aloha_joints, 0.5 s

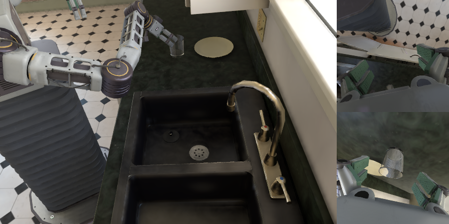R joints 67 27 -71 94 -141 76 -124, 703 -28 1029, 61 10 -78, -15 99 1, 112. L joints 104 52 -78 133 -68 100 -96, 350 130 1200, 0 0 -100, 0 100 0, 112. Torso joints 409. Camera 229 -1151 1702, 26 67 -69, 89 -44 -10
[1.821, 0.909, -1.369, 2.319, -1.184, 1.751, -1.680, 1.00, 1.168, 0.468, -1.248, 1.641, -2.466, 1.318, -2.169, 1.00, 0.409]

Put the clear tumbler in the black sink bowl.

[1.821, 0.909, -1.369, 2.321, -1.184, 1.751, -1.679, 1.00, 1.129, 0.371, -1.274, 1.407, -2.510, 1.167, -2.228, 1.00, 0.410]
